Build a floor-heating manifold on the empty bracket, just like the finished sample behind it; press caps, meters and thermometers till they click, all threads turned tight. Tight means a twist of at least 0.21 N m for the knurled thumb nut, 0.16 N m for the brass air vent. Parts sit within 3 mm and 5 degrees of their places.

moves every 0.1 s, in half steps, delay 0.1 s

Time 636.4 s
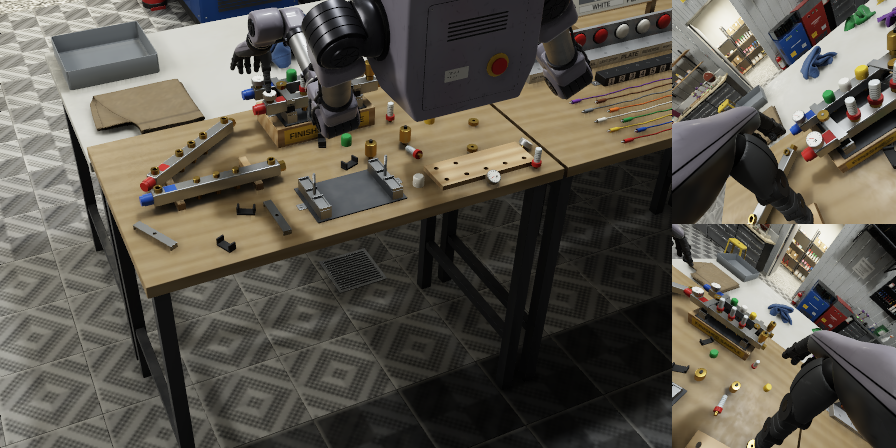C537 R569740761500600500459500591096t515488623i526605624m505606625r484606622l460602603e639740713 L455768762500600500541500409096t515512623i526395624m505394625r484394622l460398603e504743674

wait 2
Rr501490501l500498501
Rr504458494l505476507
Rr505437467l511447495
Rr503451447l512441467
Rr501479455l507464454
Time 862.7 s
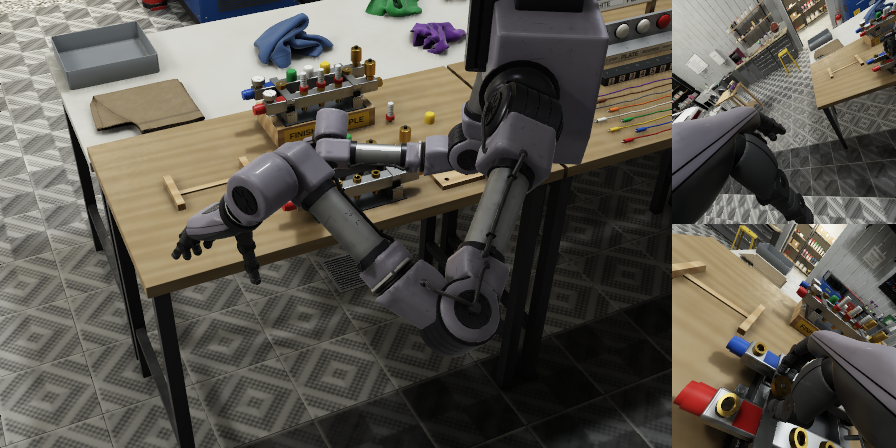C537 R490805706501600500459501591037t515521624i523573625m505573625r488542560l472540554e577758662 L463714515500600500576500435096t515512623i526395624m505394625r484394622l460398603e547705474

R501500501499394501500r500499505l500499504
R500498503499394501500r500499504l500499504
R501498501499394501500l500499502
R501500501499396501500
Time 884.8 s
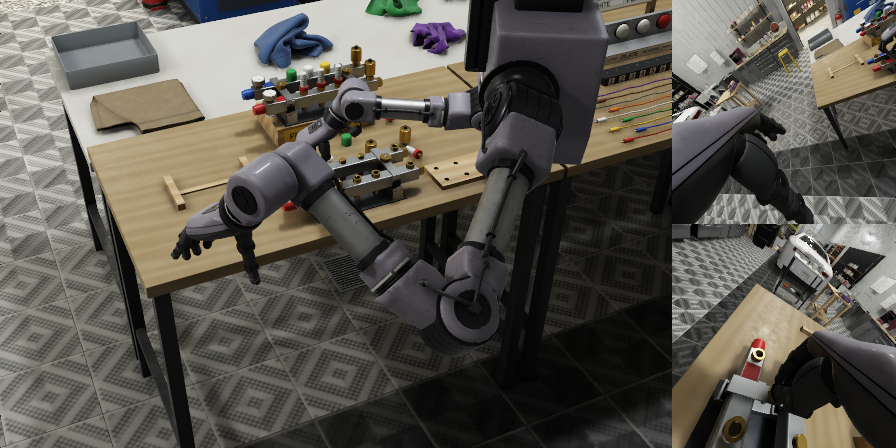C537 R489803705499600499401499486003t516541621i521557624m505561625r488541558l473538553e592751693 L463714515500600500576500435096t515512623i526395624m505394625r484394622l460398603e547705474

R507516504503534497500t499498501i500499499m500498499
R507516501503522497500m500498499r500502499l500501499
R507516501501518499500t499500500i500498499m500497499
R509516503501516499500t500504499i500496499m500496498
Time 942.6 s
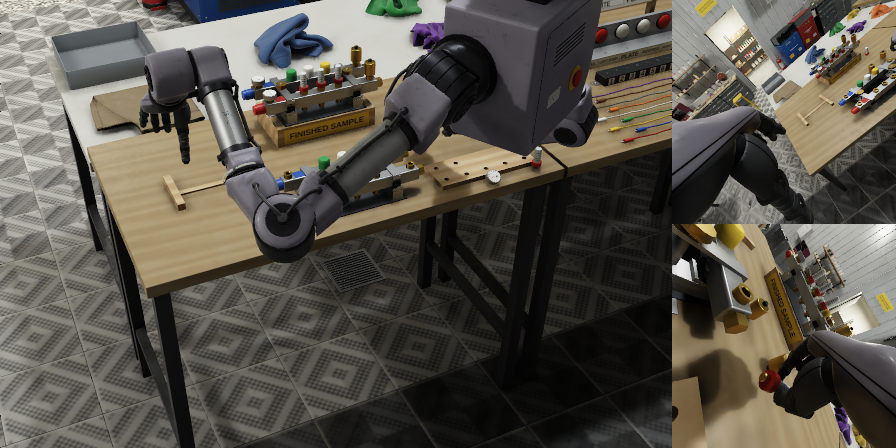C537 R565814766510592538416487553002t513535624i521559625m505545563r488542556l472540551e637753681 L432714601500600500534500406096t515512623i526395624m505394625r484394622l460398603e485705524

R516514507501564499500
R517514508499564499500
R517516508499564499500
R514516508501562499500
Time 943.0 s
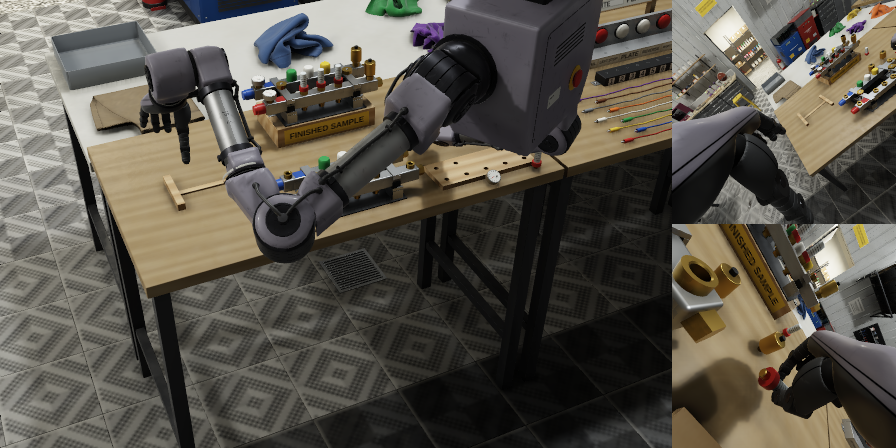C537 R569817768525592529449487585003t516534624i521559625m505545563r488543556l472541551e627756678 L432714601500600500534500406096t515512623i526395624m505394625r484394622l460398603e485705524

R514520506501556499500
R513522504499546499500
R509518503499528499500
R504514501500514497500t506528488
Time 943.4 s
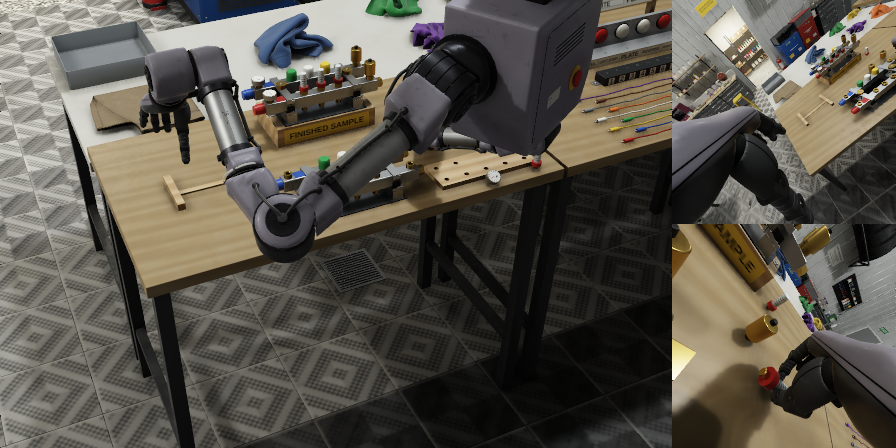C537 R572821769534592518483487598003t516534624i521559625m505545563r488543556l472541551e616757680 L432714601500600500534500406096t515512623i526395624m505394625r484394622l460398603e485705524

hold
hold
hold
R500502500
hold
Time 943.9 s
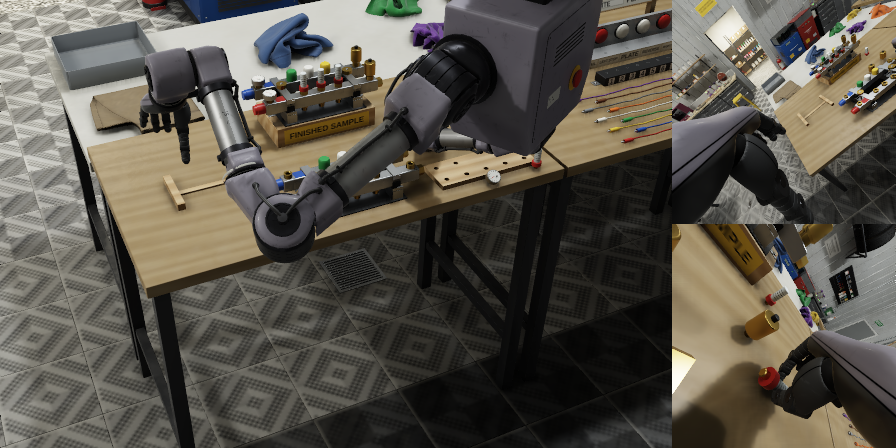C537 R573822769535592517486487598003t516534624i521559625m505545563r488543556l472541551e614757680 L432714601500600500534500406096t515512623i526395624m505394625r484394622l460398603e485705524

hold
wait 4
R500502500
R500506500
R500510500
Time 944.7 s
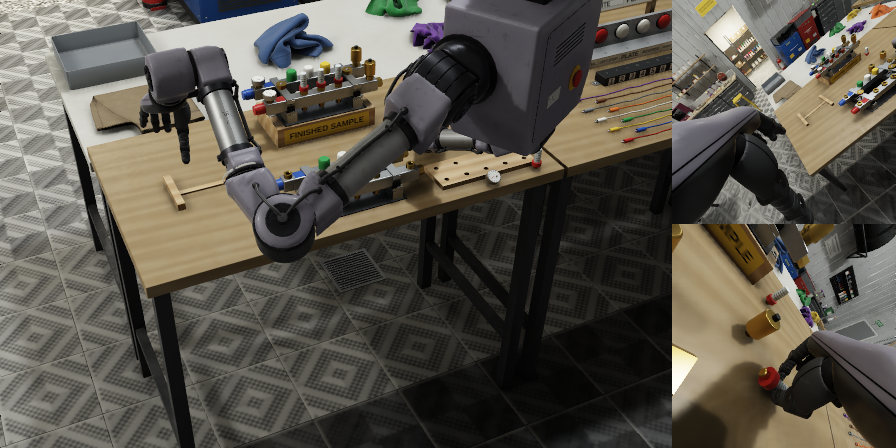C537 R573822769536592517486487598003t516534624i521559625m505545563r488543556l472541551e613757680 L432714601500600500534500406096t515512623i526395624m505394625r484394622l460398603e485705524

R500510500
R500510500
R500510500
R500500500
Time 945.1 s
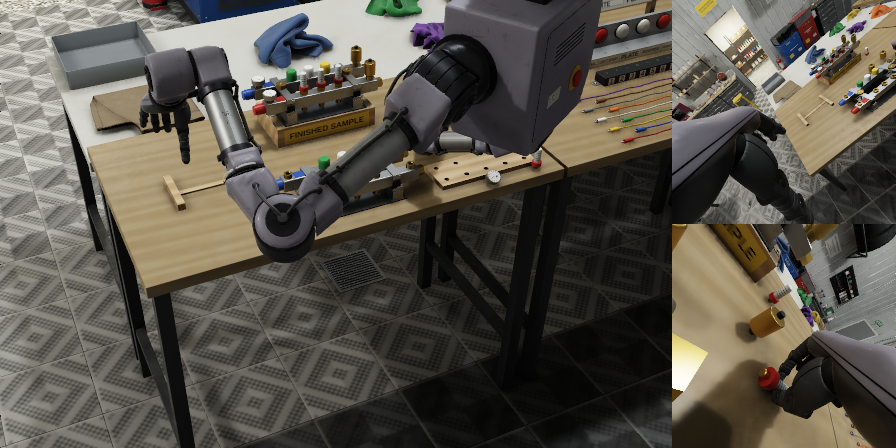C537 R573824769536592517486487598003t515534624i521559625m505545563r488543556l472541551e613757681 L432714601500600500534500406096t515512623i526395624m505394625r484394622l460398603e485705524

hold
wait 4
Rt505525490i498476489
R500502500t502512496i499489496
Rt500499500i500500499
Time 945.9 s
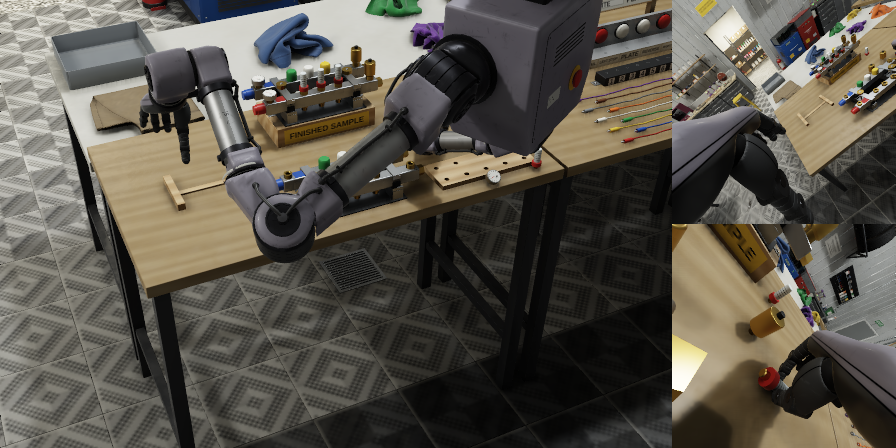C537 R573824769535592517486487598003t515534624i521559625m505545563r488543556l472541551e613757681 L432714601500600500534500406096t515512623i526395624m505394625r484394622l460398603e485705524

Ri500501500
hold
Rt501500500
R500498500t501498500i500501500
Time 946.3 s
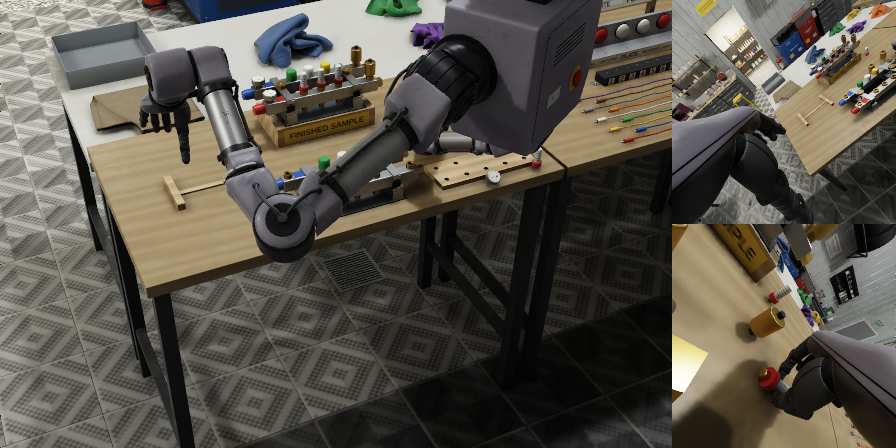C537 R572824769536592517486487598006t514533624i522561625m505545563r488543556l472541551e613757681 L432714601500600500534500406096t515512623i526395624m505394625r484394622l460398603e485705524

R500492500t501493500i500505500m500500502r500499501l500499501
R500480500t501490500i501509500m500499505r500499505l500499504
R500466500t500494500i501506500m500500506r500497507l500499504
R500456500i500502500m500500506r500498507l500499505
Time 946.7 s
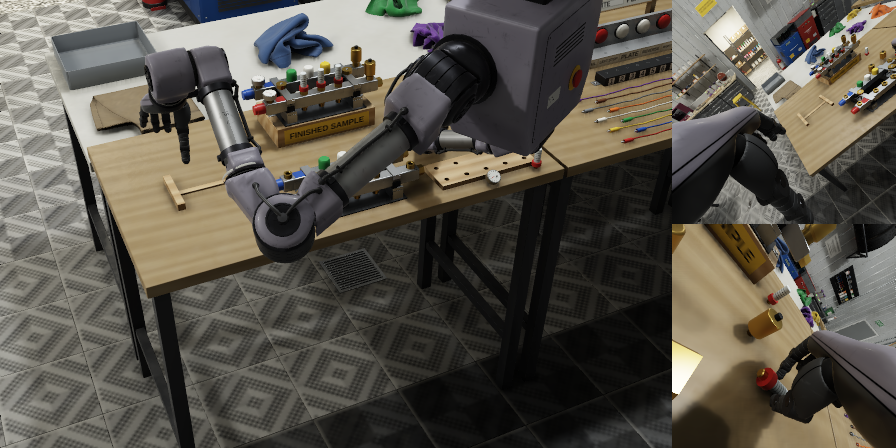C537 R572823769535592517486487598011t515528624i522564625m505545564r488542557l472540552e613757681 L432714601500600500534500406096t515512623i526395624m505394625r484394622l460398603e485705524

R500454500m500500505r500499505l500499504
R500464500m500499504l500499503
R500478500m500499503l500499502
Rr500500501
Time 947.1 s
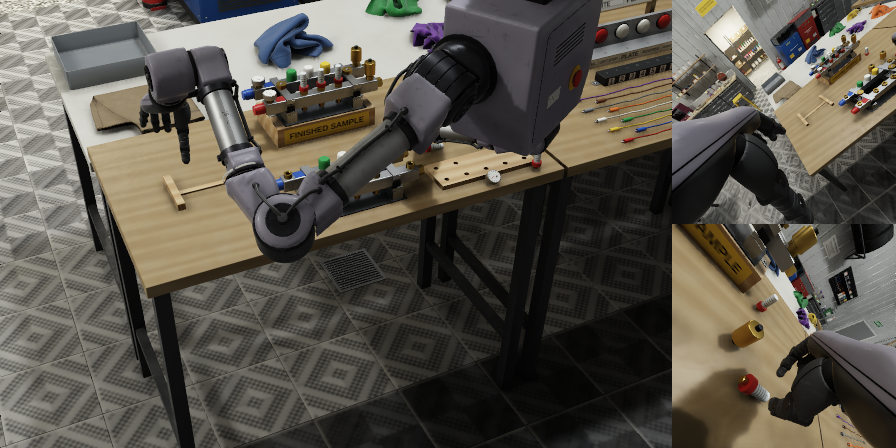C537 R572814769535592517486487598017t515524624i522568626m505544573r489540565l473538558e616757680 L432714601500600500534500406096t515512623i526395624m505394625r484394622l460398603e485705524

hold
R501500501
hold
R500500500 B500499500
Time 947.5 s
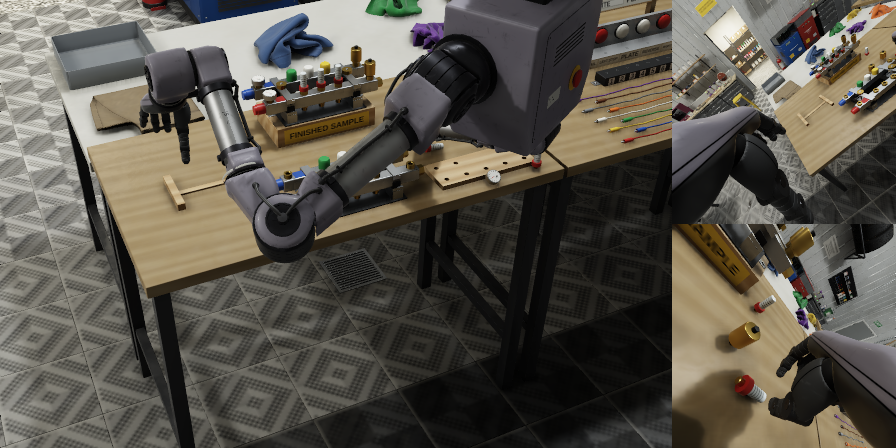C537 R573812769535592517486487598017t515524624i522568626m505543574r489540566l473538559e616757680 L432714601500600500534500406096t515512623i526395624m505394625r484394622l460398603e485705524

B503491500
B507476499
B510464498
B510460498
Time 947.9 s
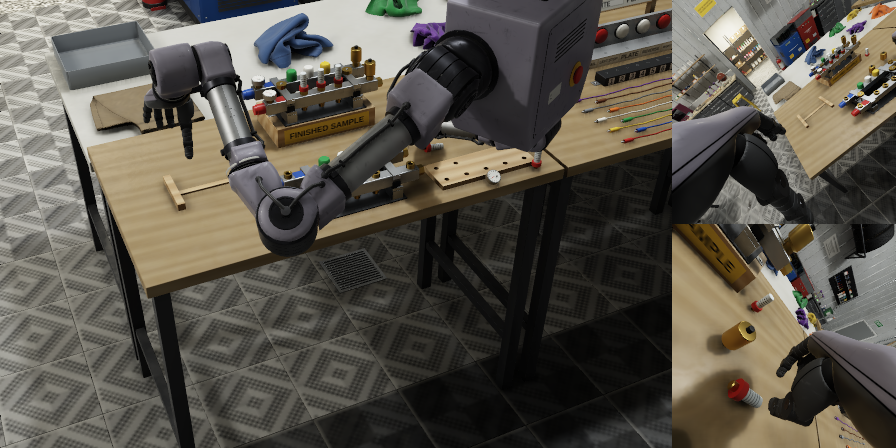C537 R574813774535592517486487598017t515524624i522568626m505543574r489540566l473538559e618757684 L434714607500600500534500406096t515512623i526395624m505394625r484394622l460398603e486705528

B508468498
B504484499
hold
hold
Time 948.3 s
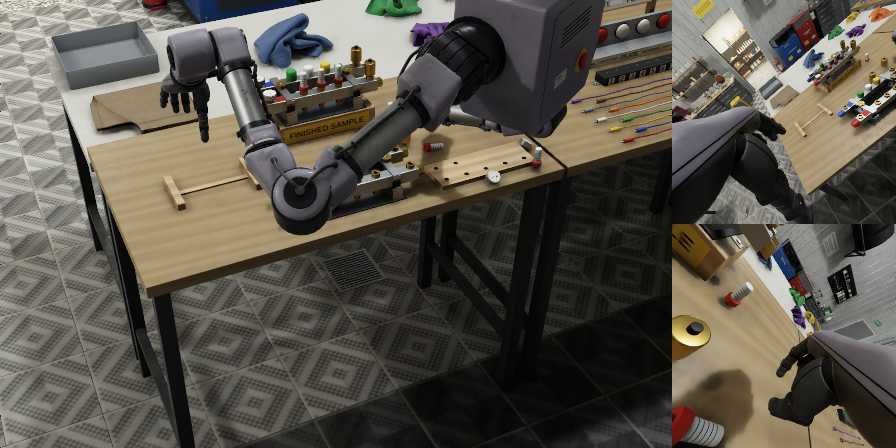C537 R580812786536592517487487598017t515524624i522568626m505543574r489540566l473538559e623757697 L438714619500600500533500406096t515512623i526395624m505394625r484394622l460398603e490705542

hold
hold
hold
hold
R500500497499500504500i500501500
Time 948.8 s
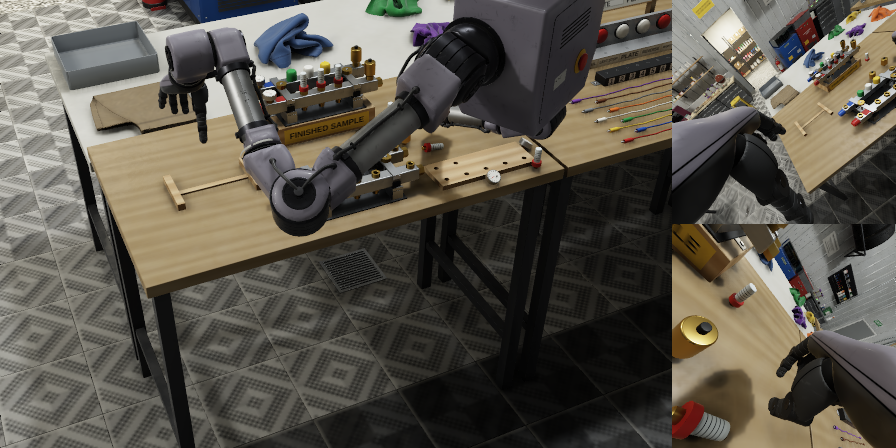C537 R579812785536592517487487598017t515524624i522568626m505543574r489540566l473538559e623757696 L438714618500600500533500406096t515512623i526395624m505394625r484394622l460398603e490705541

R500500494496498513500
R500500489490498524500
R498500482486496537500
R497500475483494548500
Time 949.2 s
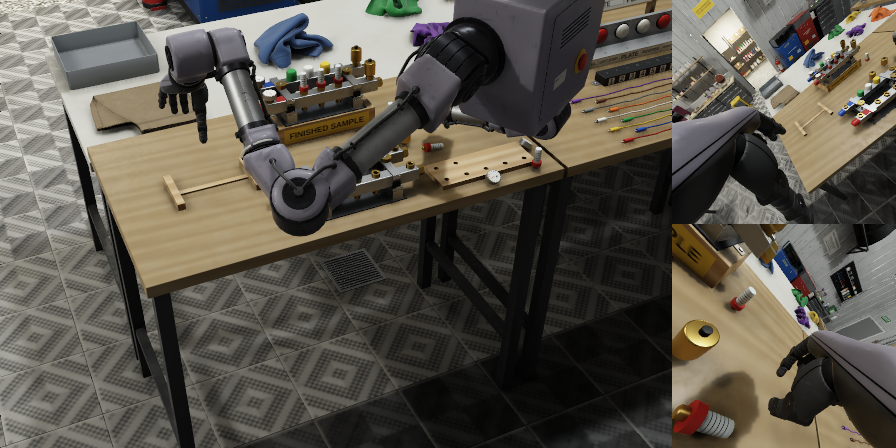C537 R579813784530594515487489598017t515524624i522569626m505543574r489540566l473538559e627757696 L438714618500600500533500406096t515512623i526395624m505394625r484394622l460398603e490705541

R498502473481494554500
R498502473479494555500
R498502473478494554500
R497504472476494555500
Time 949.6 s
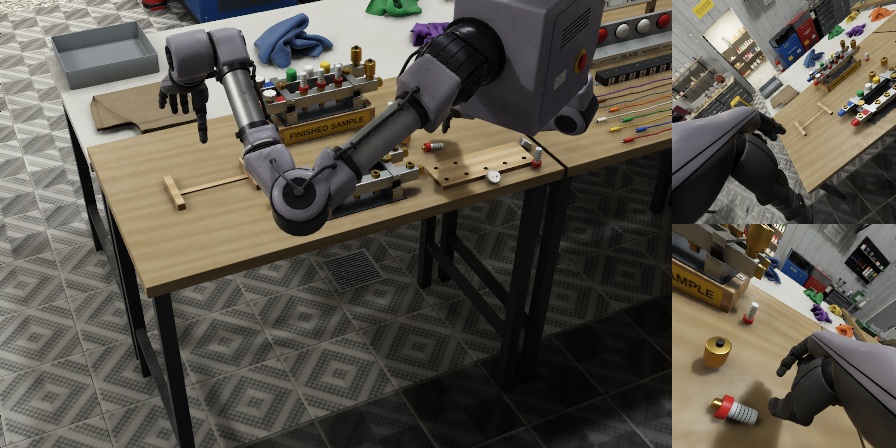C537 R577813778491600501485497599017t515524624i522569626m505543574r489540566l473538559e643753696 L438714618500600500533500406096t515512623i526395624m505394625r484394622l460398603e490705541

R496508473476496555500
R497512477479496550500
R498514482483496540500
R500512489489498526500
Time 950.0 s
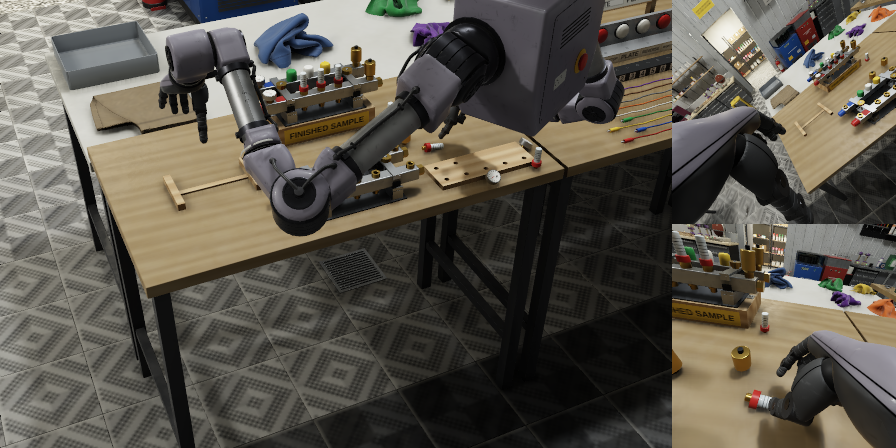C537 R575814771455588485481507598017t515524624i522569626m505543574r489540566l473538559e656747698 L438714618500600500533500406096t515512623i526395624m505394625r484394622l460398603e490705541

R500510494494500514500
hold
hold
hold
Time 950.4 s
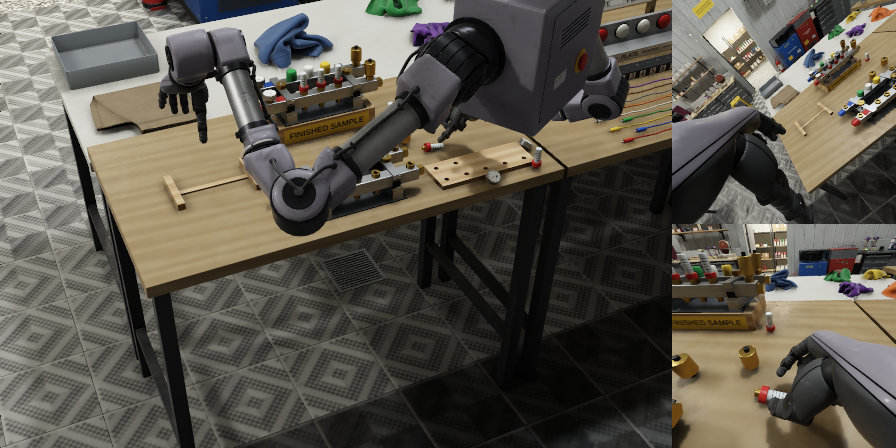C537 R574816770444581481479509597017t515524624i522569626m505543574r489540566l473538559e658746699 L438714618500600500533500406096t515512623i526395624m505394625r484394622l460398603e490705541

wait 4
R500502497500504500500
R500504497500508500500t500501500i500499500
R500518497500512500500t500502500i500497500
R500530497501514499500t501511498i499489497m500500498r500500498l500500499
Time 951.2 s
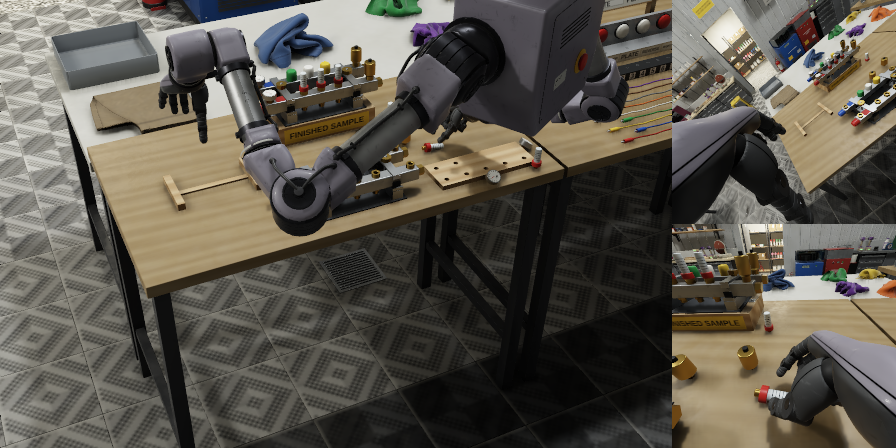C537 R574817770444581483483509598017t515524624i522569626m505543574r489540566l473538559e658747698 L438714618500600500533500406096t515512623i526395624m505394625r484394622l460398603e490705541

R499536496t500502500i500498500m500501500r500499500l500500501
R500534497500504500500t500505499i500495499m500500499r500500499l500500499
R501524501t499497501i500504501m500500501r500500501l500500501
R500514500t500501501i500499501
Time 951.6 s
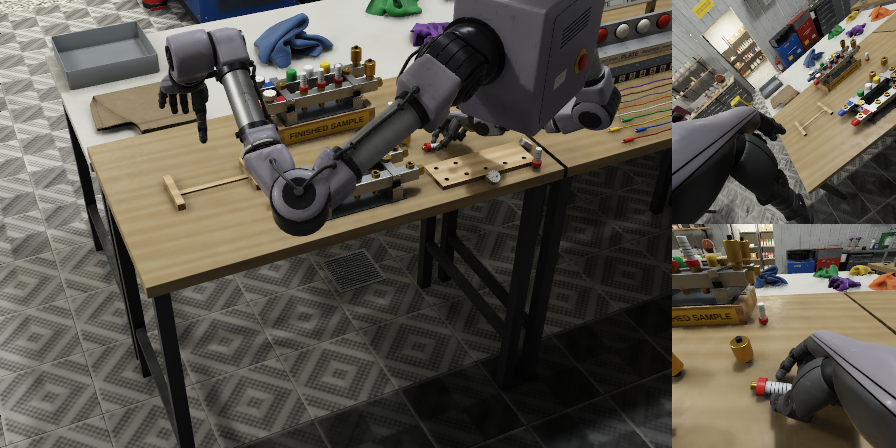C537 R574824769443581486488509599008t515530623i522562624m505544573r489540565l473538559e653750694 L438714618500600500533500406096t515512623i526395624m505394625r484394622l460398603e490705541

Rt500502501i500499501
Rt500504500i500497500
Rt500505500i500495500
Rt500505500i500495500
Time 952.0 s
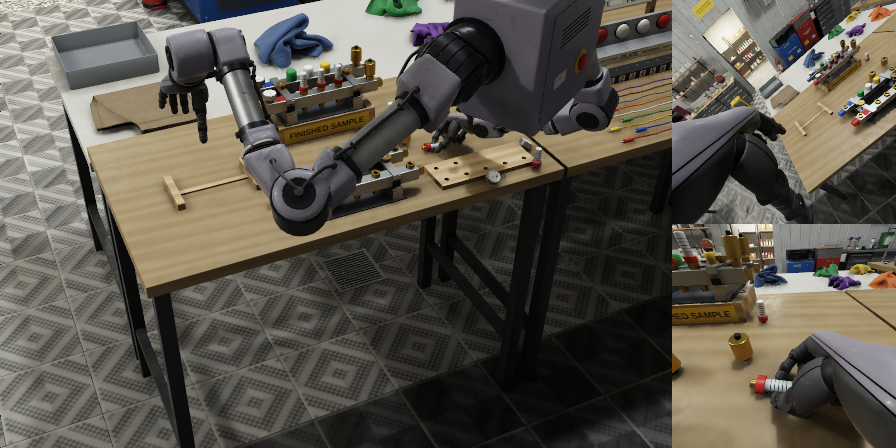C537 R574825769443581486488509599006t515532624i522562626m505543574r489540566l473538560e652750694 L438714618500600500533500406096t515512623i526395624m505394625r484394622l460398603e490705541

Rt500505499i499495499
Rt502515495i499486494m500500498r500500498l500500498
Rt503525489i498477488m500500497r500500497
Rt504527488i498475487m500500497r500500497l500500497
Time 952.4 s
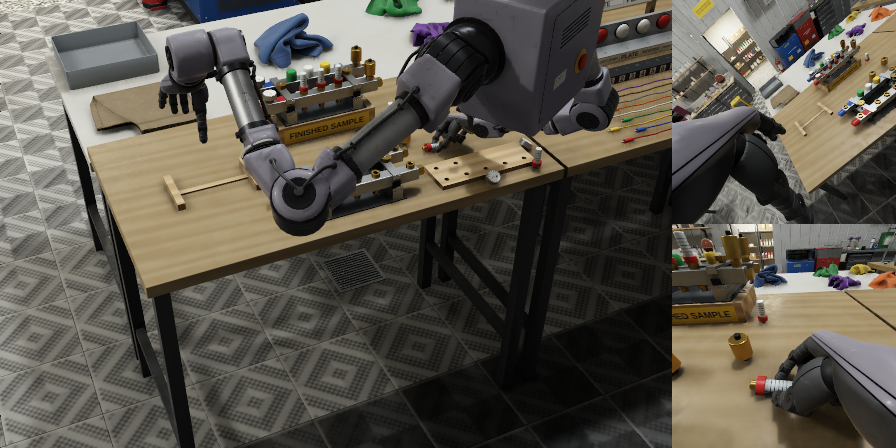C537 R574825769443581486488509599002t514534624i522559625m505544573r489540565l473538559e652750694 L438714618500600500533500406096t515512623i526395624m505394625r484394622l460398603e490705541

Rt505527488i498474487m500500497r500500497
Rm500500497r500500497l500500498
Rt507526489m500500497r500500497l500500498
R500498500t508526489m500500497r500500497l500500498
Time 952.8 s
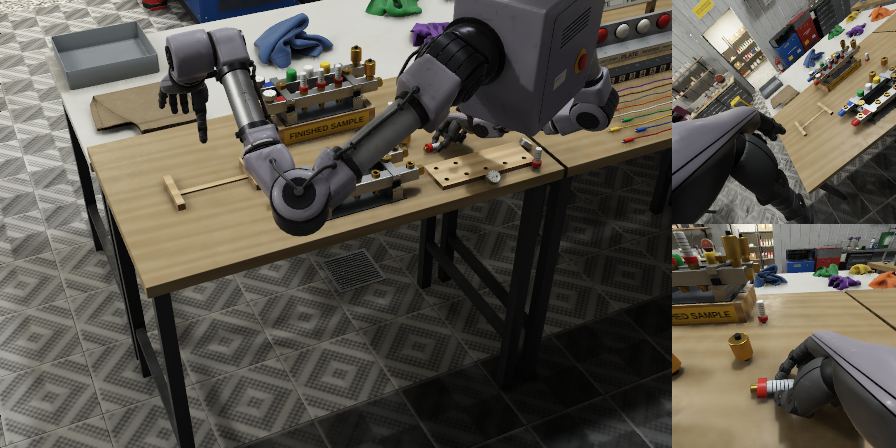C537 R574825769443581486488509599001t512536623i522559625m505544569r489540561l473538556e652750694 L438714618500600500533500406096t515512623i526395624m505394625r484394622l460398603e490705541

R500492497501498499500
R497476492503492497500m500500497r500501497l500501498
R491462480506484494500
R484454465511472489500
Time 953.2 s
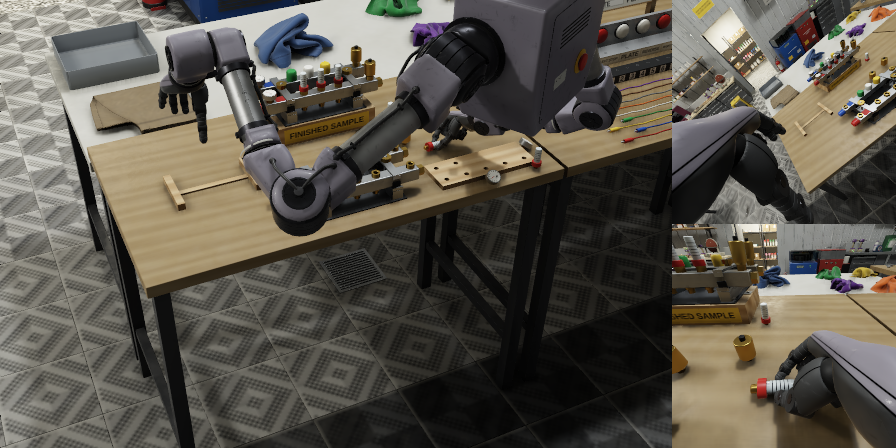C537 R574823768445582486486508599001t512536623i521559625m505544566r489540558l473538554e653750694 L438714618500600500533500406096t515512623i526395624m505394625r484394622l460398603e490705541

R477452446517460486500t509526489i498474487m500501498r500502499l500501498
R471452438522450486500
R471456435524446487500
R468456435525444488500
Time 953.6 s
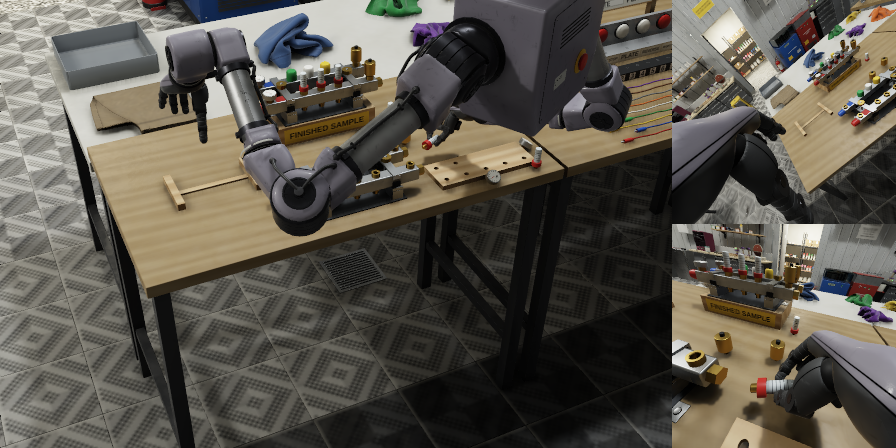C537 R569812757459590483456497590002t513535624i521559625m505545563r488543556l472539551e658748690 L438714618500600500533500406096t515512623i526395624m505394625r484394622l460398603e490705541

R467456434527444490500
R467456437528444491500
R467458439530444495500
R466460444533446498500
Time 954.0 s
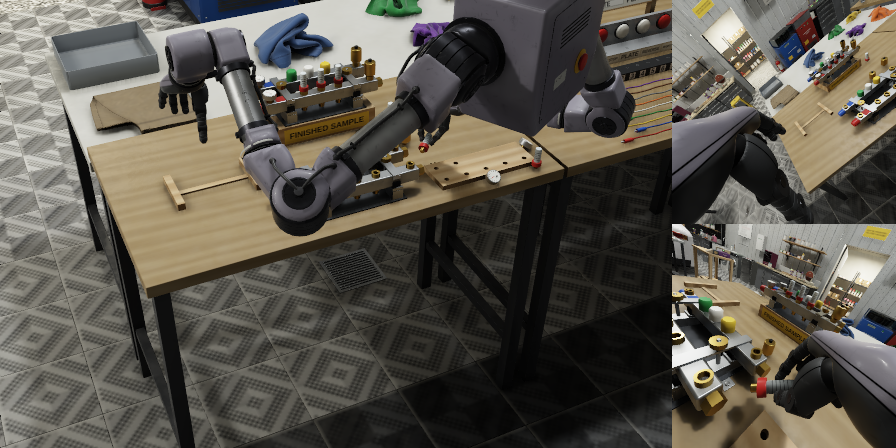C537 R563803743472595489424486564002t513535624i521559625m505545563r488543556l472539551e658748684 L438714618500600500533500406096t515512623i526395624m505394625r484394622l460398603e490705541

R464462445533448501500
R461468445534448503500t509527489l500501499
R463478449537450505500
R460486452540450508500
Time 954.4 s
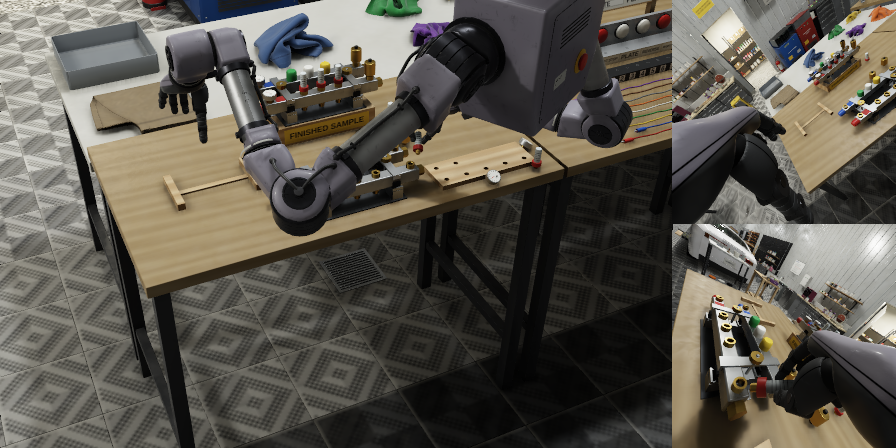C537 R556796733474596503407474527002t513535624i522559625m505545563r488543556l472540551e654750676 L438714618500600500533500406096t515512623i526395624m505394625r484394622l460398603e490705541

R460490455540452511500
R459492459540456514500
R459494459541458515500
R459496462543462517500
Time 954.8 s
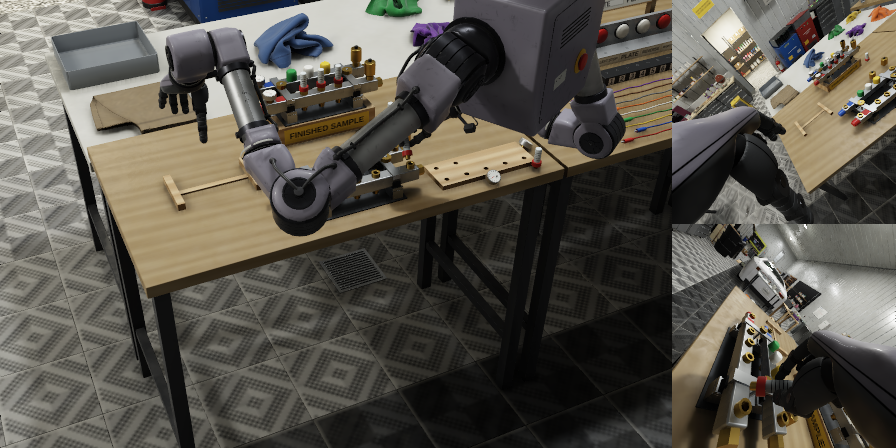C537 R547793724462590521408465486002t514535624i521559625m505545563r488543556l472540550e648752668 L438714618500600500533500406096t515512623i526395624m505394625r484394622l460398603e490705541

R460498466544464518500
R462498468545466519500
R462498468544468521500
R462502471544472521500
